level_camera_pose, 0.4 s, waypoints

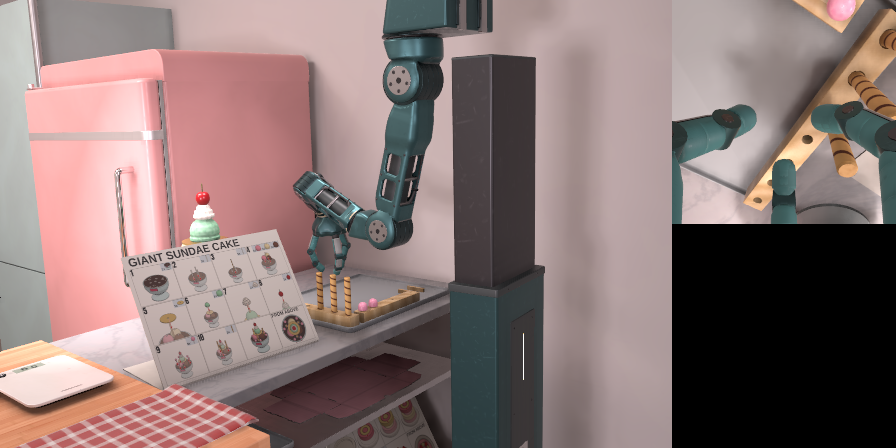R -26 420 1828, 2 100 7, -66 7 -75, 45, tips 0 -31 152, 27 15 153, -26 15 153. Base. Camera 563, -1 16 99, 100 4 0
R493605707502600507434507425045t500500500i500500500m500500500 B500500500

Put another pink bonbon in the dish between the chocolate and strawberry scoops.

R519621699510599513422516440045i500500499
